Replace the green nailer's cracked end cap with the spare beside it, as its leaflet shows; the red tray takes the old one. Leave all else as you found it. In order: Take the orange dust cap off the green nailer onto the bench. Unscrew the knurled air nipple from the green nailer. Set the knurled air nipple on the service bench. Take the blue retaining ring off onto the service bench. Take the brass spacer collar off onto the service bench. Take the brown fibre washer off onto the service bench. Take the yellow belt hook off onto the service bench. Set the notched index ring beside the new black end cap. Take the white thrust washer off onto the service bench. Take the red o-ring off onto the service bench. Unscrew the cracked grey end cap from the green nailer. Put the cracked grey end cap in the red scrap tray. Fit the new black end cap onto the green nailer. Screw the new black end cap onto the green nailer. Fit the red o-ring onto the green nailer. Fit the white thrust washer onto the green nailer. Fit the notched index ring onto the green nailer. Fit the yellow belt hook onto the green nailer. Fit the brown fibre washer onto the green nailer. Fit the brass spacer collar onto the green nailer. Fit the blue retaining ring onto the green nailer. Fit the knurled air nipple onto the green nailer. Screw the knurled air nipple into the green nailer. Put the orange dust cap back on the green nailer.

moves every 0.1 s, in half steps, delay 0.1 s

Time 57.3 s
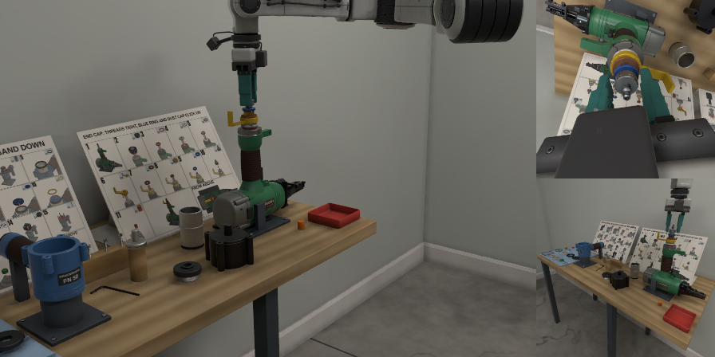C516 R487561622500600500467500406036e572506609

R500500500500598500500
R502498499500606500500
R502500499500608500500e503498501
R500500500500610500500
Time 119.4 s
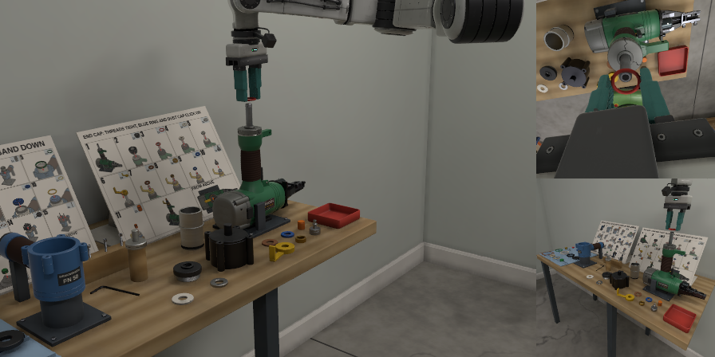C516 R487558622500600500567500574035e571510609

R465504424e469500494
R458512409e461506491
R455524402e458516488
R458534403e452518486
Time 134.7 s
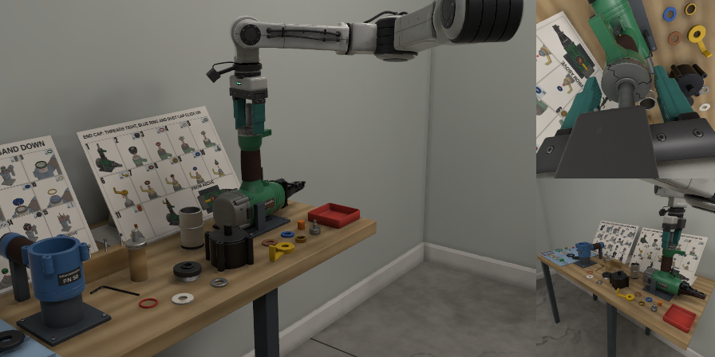C516 R487578622500600500548500412067e572525607

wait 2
R502500499500500500460
R502500499500500500460
R500500500500500500460
hold
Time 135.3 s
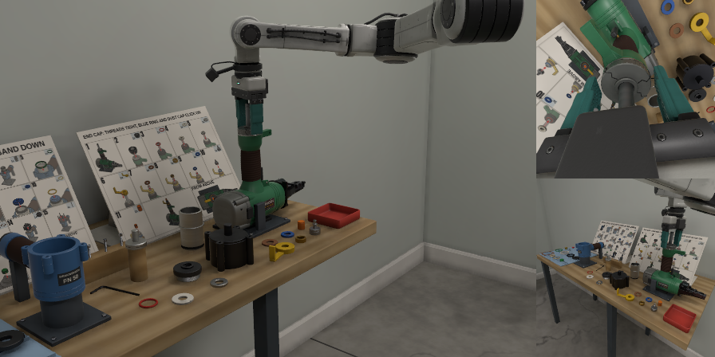C516 R487578622500600500544500410067e572525607

hold
R500498500500500500460
R500498500500500500490
R500498500500500500490
R500498500500488500490
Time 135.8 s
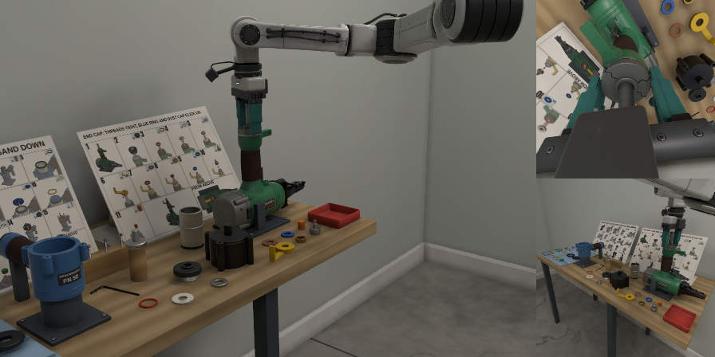C516 R487578622500600500544500410057e572525607

R500498500500466500500e501490502
R500498500500438500500
R500498500500412500500
R500498500500398500500e502482504
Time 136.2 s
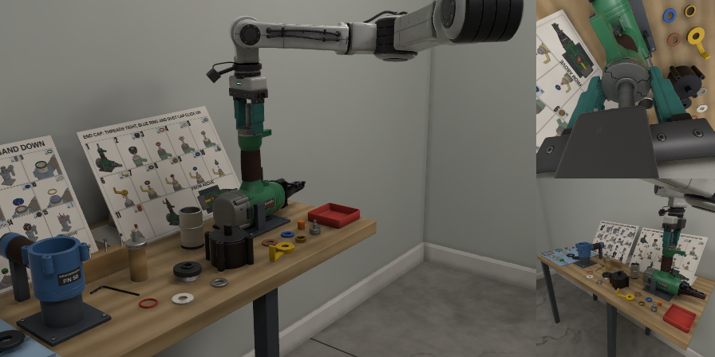C516 R487578622500600500577500436057e572523607

R500498500500392500500
R500498500500390500500
R500498500501390502500e503486503
R500498500500392500500
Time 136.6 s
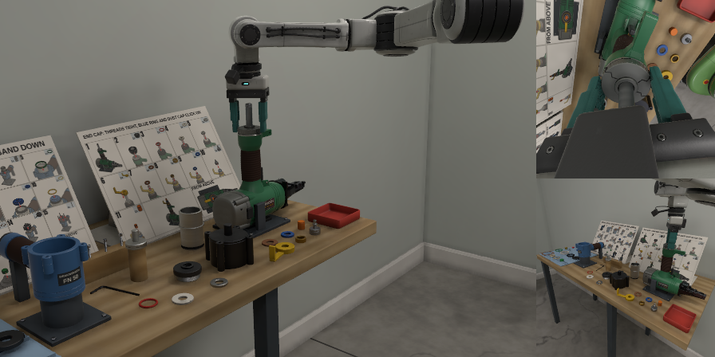C516 R487577622500600500600500501057e572520608

R500498500500392500500e501486502
R500498500500390500500
R500498500500390500500e501486502
R500498500498392501500
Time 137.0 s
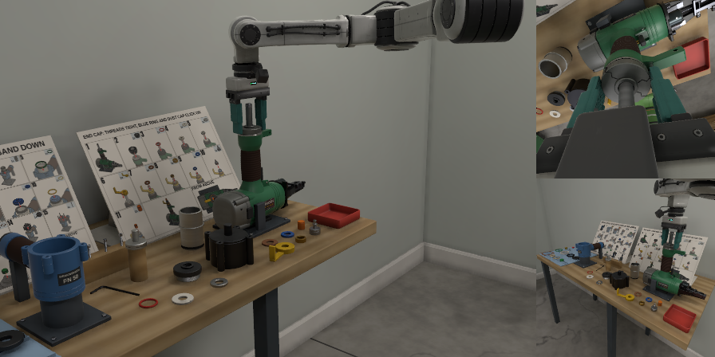C516 R487577622500600500568499573057e572517608

R502498499498392501500
R502498499498390501500e501488502
R500498500498390501500
R500498500498392501500
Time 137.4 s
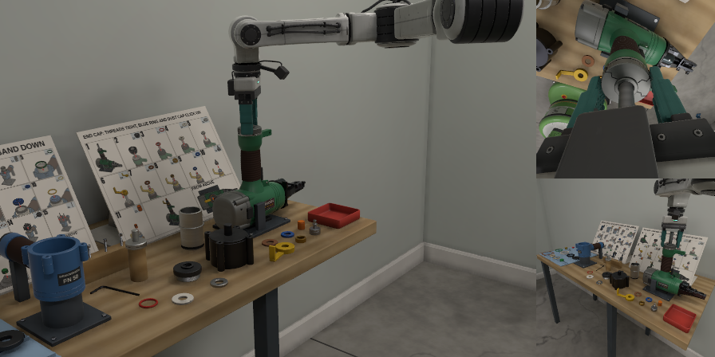C516 R487577622500600500484500599057e572515609

R500498500498392501500e503490501
R500498500500390500500
R500498500500390500500
R500498500500392500500e500494500
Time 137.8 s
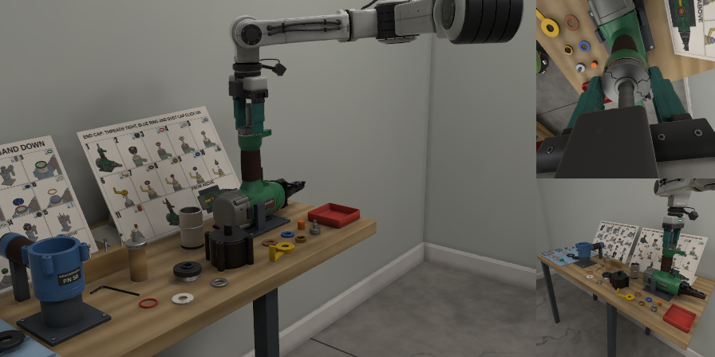C516 R487577622500600500424500565057e572514609

R500498500500392500500
R500498500500390500500e498488501
R500498500500390500500
R500498500500390500500
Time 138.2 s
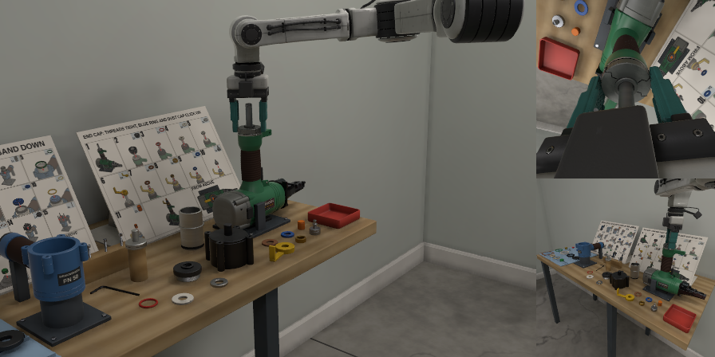C516 R487577622500600500401500490057e572512609

R500498500500390500500e500492500
R500498500500392500500
R500498500500392500500
R500498500500402500500e500494500
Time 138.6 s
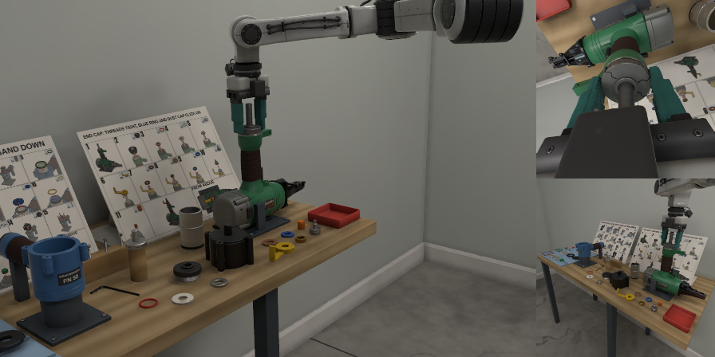C516 R487577622500600500438500421057e572512609

R500498500500424500500
R500498500500452500500
R500498500500478500500
hold
